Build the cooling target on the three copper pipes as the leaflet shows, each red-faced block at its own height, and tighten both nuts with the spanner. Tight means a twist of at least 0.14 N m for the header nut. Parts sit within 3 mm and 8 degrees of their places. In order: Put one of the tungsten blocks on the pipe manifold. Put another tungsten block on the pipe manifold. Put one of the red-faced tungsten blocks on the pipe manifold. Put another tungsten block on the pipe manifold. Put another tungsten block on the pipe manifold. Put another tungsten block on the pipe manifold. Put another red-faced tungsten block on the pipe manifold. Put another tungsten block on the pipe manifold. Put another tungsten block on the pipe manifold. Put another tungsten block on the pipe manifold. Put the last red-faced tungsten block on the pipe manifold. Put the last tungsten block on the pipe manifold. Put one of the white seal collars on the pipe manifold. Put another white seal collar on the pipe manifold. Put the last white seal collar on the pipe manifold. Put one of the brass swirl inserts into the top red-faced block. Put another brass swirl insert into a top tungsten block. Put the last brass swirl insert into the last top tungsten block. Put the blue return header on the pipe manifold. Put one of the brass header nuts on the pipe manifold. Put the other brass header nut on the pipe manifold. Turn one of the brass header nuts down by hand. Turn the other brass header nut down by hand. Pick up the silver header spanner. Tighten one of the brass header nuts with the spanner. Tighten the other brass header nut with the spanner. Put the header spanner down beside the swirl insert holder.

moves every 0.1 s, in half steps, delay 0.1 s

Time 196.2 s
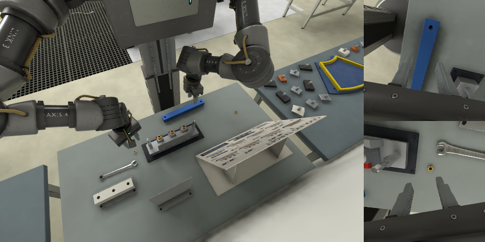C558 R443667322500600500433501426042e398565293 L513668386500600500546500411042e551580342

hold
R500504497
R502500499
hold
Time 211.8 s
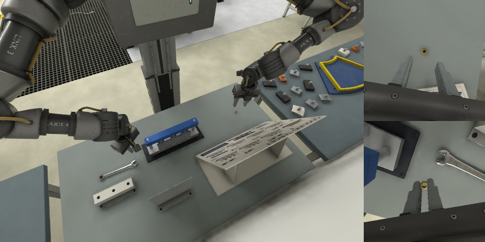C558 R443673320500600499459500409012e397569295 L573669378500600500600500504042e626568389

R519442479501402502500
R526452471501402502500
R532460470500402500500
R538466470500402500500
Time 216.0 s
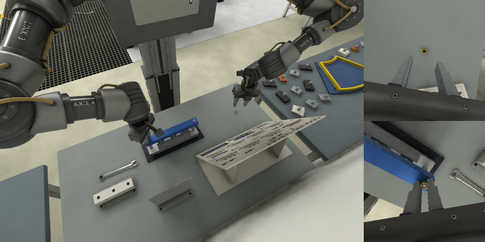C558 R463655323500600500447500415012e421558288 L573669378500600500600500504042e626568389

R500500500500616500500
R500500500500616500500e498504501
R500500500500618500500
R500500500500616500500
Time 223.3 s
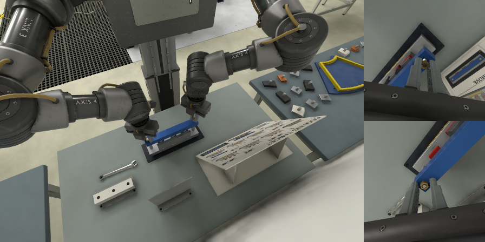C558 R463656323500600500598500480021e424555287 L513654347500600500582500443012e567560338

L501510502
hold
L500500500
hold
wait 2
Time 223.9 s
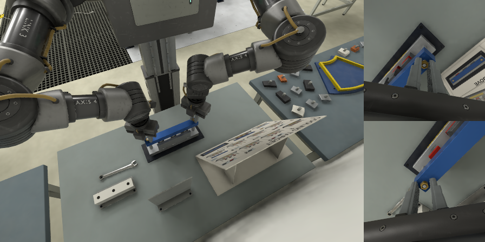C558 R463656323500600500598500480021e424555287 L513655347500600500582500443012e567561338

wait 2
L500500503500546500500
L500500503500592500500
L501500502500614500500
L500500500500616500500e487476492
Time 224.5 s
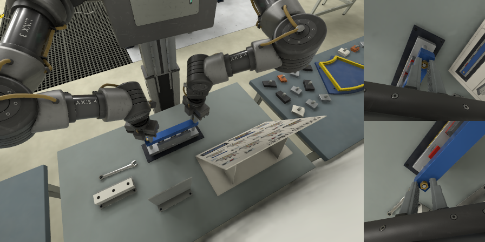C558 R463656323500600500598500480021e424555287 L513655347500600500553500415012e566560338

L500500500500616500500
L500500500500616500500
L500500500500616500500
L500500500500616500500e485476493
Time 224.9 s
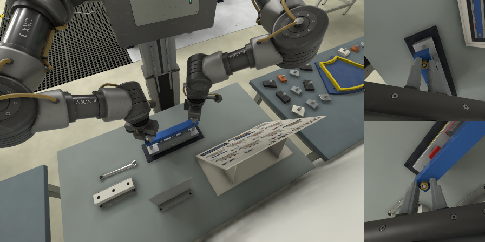C558 R463656323500600500598500480021e424555287 L513656347500600501464501407012e564555336

L500500500500616500500
L500500500500616500500
L500500500500616500500e493492497
L500500500500616500500e502500499
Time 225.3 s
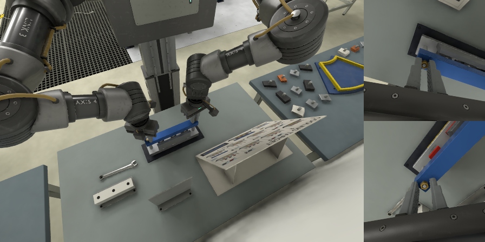C558 R463656323500600500598500480021e424555287 L513656347500600501412500453012e562551335

L500500500500614500500
L498500501500616500500e502500499
L498500501500616500500
L498500501501616502500
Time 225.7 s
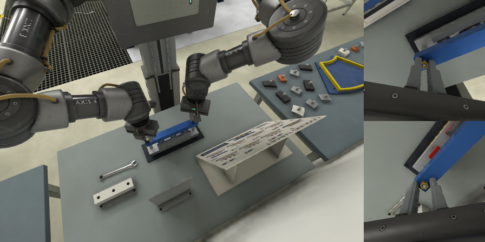C558 R463656323500600500598500480021e424555287 L513656347501600500409500541012e561551335

L498500501501616502500e501504502
L498500501501616502500e510510503
L498500501501616502500
L498500501501616502500e498502501
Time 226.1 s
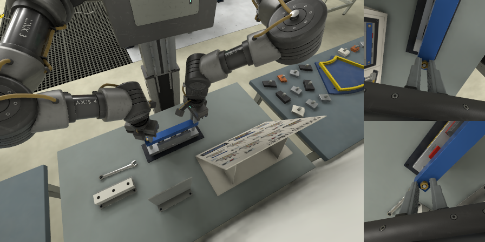C558 R463656323500600500598500480021e424555287 L513656347500600500468500595012e561551335

L498500501501616502500e504506502
L498500501501616502500
L498500501501616502500e500498500
L498500501500616500500e503504500
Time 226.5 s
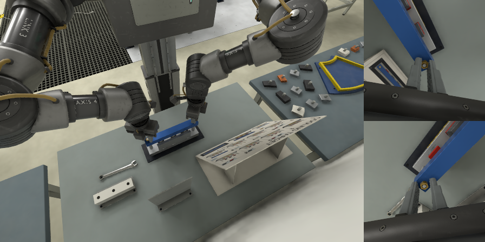C558 R463656323500600500598500480021e424555287 L513656347500600500538500592012e561551335

L498500501500616500500
L498500501501608502500
L498500501501570502500
L498500501500530500500
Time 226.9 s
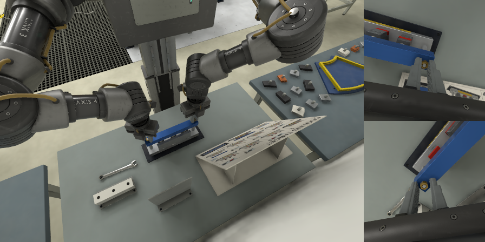C558 R463656323500600500598500480021e424555287 L513656347500600500593500537012e560549335

hold
hold
L498500501500498500510
L498500501500498500509
hold
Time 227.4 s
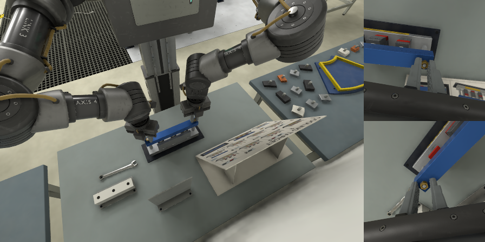C558 R463656323500600500598500480021e424555287 L513656347500600500594500534012e560549335

hold
L500500500500492500500
L502500499500452500500
L502500499500406500500
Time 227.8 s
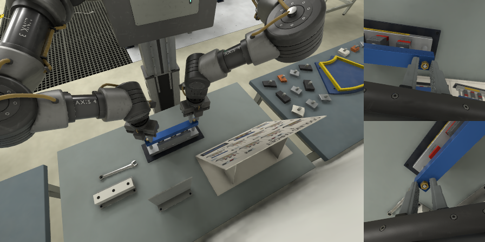C558 R463656323500600500598500480021e424555287 L512656347500600500594500535021e560549335

L500500500500382500500
L501500502500378500500
L501500502499376498500
L500500500499376498500e508518504
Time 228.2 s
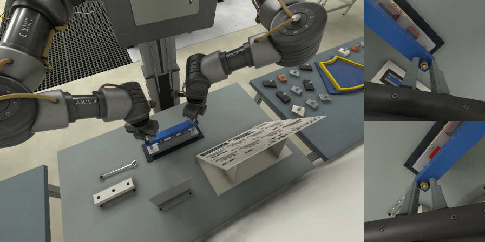C558 R463656323500600500598500480021e424555287 L512656347500600501545499589021e563554336

L500500500500376500500
L500498500500376500500
L500500500500376500500
L500500500499378498500
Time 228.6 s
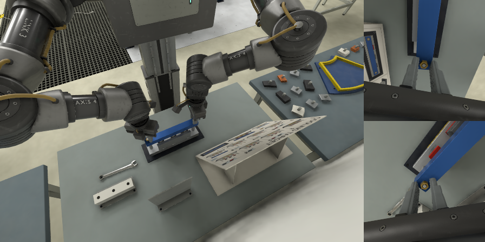C558 R463656323500600500598500480021e424555287 L512656347500600501451499587021e566559338

L500500500499378498500
L500500500499376498500e496496498
L500500500500376500500e498490497
L500500500500378500500
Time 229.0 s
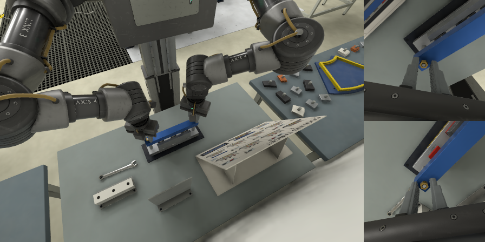C558 R463656323500600500598500480021e424555287 L513656347500600500402500519021e566560338

L501500502500376500500e500498500
L501500502500376500500e496492498
L500498500500376500500
L500500500500374500500e502510503
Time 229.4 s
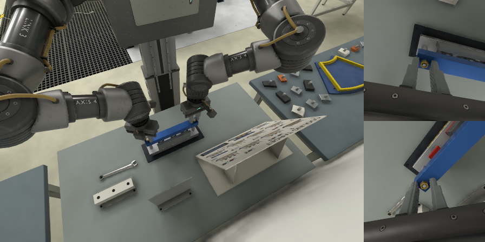C558 R463656323500600500598500480021e424555287 L513656347500600500416500446021e566560338

L501500502500376500500e496494498
L501500502500378500500
L500498500502378499500e501506502
L500500500502376499500e496496498
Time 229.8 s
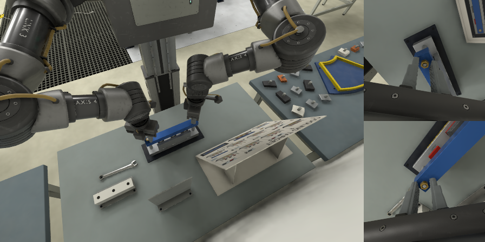C558 R463656323500600500598500480021e424555287 L513656347500600500488500401021e567561338

L500500500500376500500
L500500500500384500500e500506503
L500500503500424500500
hold
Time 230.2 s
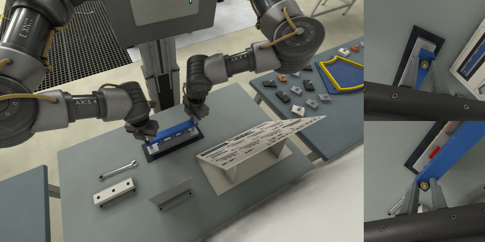C558 R463656323500600500598500480021e424555287 L513656347500600500572500431021e567562338

L501500502500494500500
L500500500
hold
R500500500500500500479 L500500500500502500479
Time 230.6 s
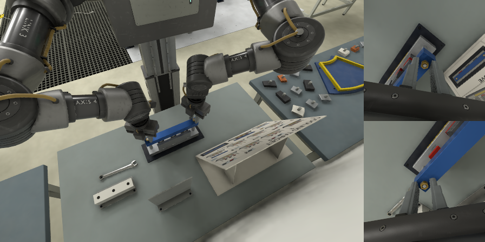C558 R463656323500600500598500480021e424555287 L513656347500600500577500436021e567562338

hold
hold
hold
hold
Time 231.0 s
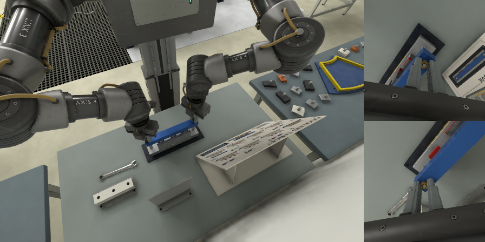C558 R463656323500600500598500480012e424555287 L513656347500600500576500435012e567562338

hold
R500500500500524500500 L498500501500524500500
R500500500500568500500 L498500501500568500500
R500500500500602500500 L498500501500602500500
R500500500500614500500e498504501 L498500501500614500500e490478493
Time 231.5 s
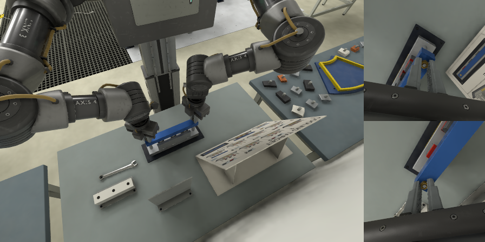C558 R463656323500600500592500461012e424556287 L513656347500600500561500421012e567561338

R500500500500616500500 L498500501500616500500
R500500500500616500500 L498500501500616500500
R500500500500616500500 L498500501500616500500
R500500500498618501500 L498500501500618500500e490476493
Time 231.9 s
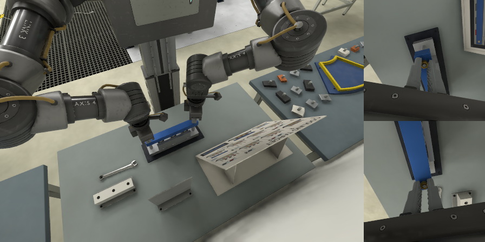C558 R463656323500600501535501407012e423557288 L513656347500600500486500401012e565557337

R502500499498618501500 L498500501503618500500
R502500499497616500500e500504500 L498500501502616499500
R502500499499616498500 L500500500500616500500
R500500500500616500500 L500500500500616500500
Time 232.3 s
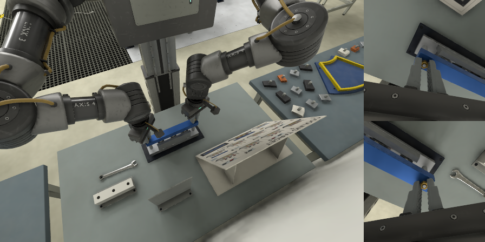C558 R463656323500600500447500415012e421559288 L513656347500600500412500452012e562552335

R500500500500616500500 L498500501500616500500e499496498
R499500498498618501500 L498500501501618502500
R499500498498616501500e500502500 L498500501501618502500e503502500
R499500498498616501500 L498500501500616500500e506506501
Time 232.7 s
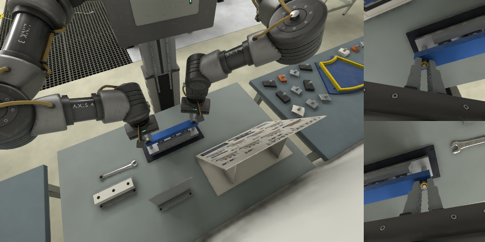C558 R463656323500600501404500471012e420560288 L513656347500600500402500521012e561551335

R499500498498616501500 L498500501500614500500
R499500498500616500500 L498500501500616500500e500500500
R499500498500616500500 L498500501500618500500e506504501
R499500498498616501500 L498500501501616502500
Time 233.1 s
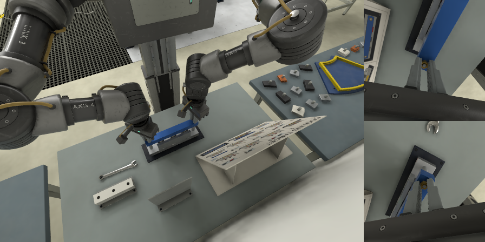C558 R463656323500600500414500550012e419561289 L513656347500600500449500586012e561551335

R499500498498616501500 L498500501501614502500e500498500
R500500500498618501500 L498500501500616500500e500502500
R500500500500618500500 L498500501500618500500
R500500500500616500500e498504501 L498500501502616499500
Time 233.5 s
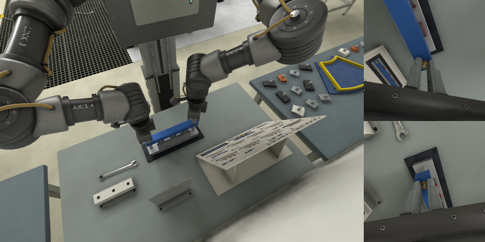C558 R463656323500600500488500599012e418563289 L513656347500600500538500593012e561551335

R500500500500614500500 L498500501502616499500e500504500
R500500500500616500500 L498500501500616500500
R500500500500592500500 L498500501501592502500
R500500500500548500500 L498500501501548502500
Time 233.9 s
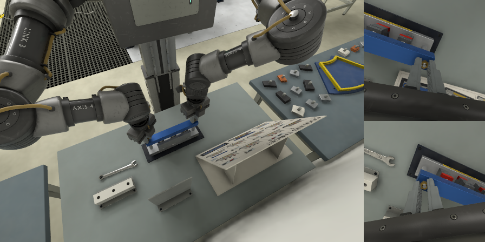C558 R463656323500600500556500583012e418564289 L513656347500600500589500545012e561551335

hold
hold
hold
R500500500500500500510 L498500501500500500510
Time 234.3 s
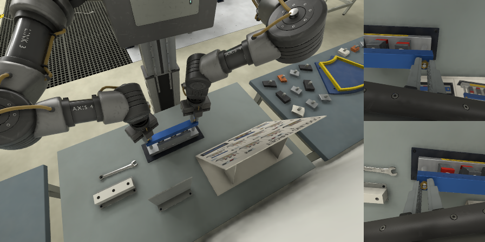C558 R463656323500600501572500569012e418565290 L513656347500600500597500525012e560550335

R500500500500500500509 L498500501500500500509
hold
hold
hold
